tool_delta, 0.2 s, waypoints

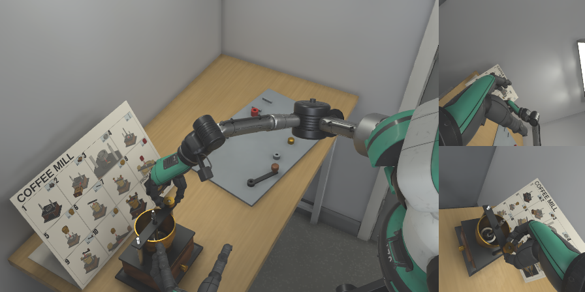R -121 904 767, 1 100 -1, -99 1 -12, 22, tips 14 28 125, 24 65 126, 6 65 126, -10 40 66, -21 39 60. L -44 700 479, 6 -17 98, 99 -12 -8, 96, tips 15 12 123, 21 -106 124, 4 -106 125, -13 -107 122, -28 -104 102. Base. Camera 1096, 0 69 73, 100 0 0

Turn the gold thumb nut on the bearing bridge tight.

R501501500500500556485t503504499i500498500m500500499r500500500l500500500 L500500499 B500500500
